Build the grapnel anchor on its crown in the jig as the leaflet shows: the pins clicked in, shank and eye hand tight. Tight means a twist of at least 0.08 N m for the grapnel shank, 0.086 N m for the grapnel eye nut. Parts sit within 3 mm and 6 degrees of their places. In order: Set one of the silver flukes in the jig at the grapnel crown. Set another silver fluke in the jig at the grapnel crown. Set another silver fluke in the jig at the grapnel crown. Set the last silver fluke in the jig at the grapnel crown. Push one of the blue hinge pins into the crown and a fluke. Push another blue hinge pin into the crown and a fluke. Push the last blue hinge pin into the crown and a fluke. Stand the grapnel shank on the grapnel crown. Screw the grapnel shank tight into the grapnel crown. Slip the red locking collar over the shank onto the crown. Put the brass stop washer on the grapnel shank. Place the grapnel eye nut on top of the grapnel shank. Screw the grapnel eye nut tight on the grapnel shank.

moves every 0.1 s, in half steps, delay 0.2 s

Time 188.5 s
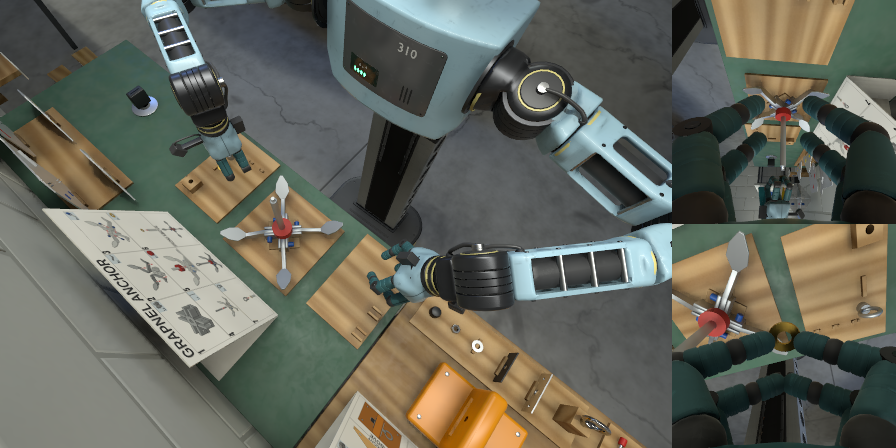C568 R447658353499600500445500583012t519486609i519515609m481506607r481494607e419609424 L525650289463589527441500420030t518523631i519477631m481476631r481523631e620601290

R601486431500462500500
R583502445498470499500
R553520464498480499500
R528532484
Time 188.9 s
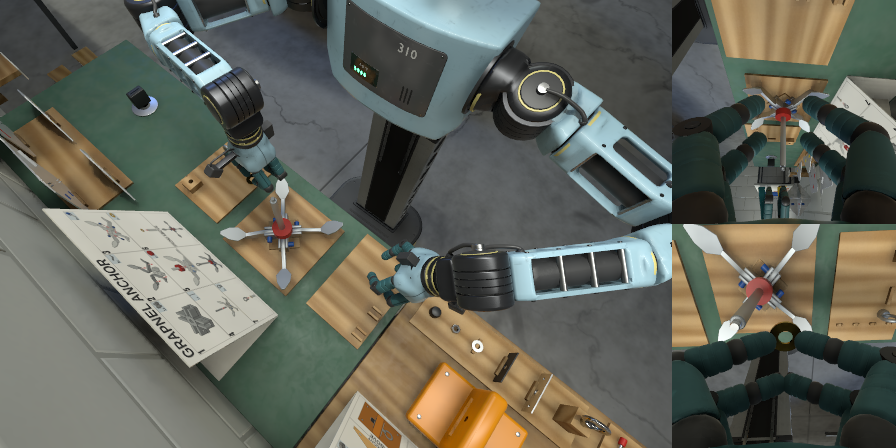C568 R465650339500600501425499566012t519487609i519515609m481506607r481494607e421608400 L525650289463589527441500420030t518523631i519477631m481476631r481523631e620601290

R509534496498496499500i500493495
R503526502
R501514503
hold
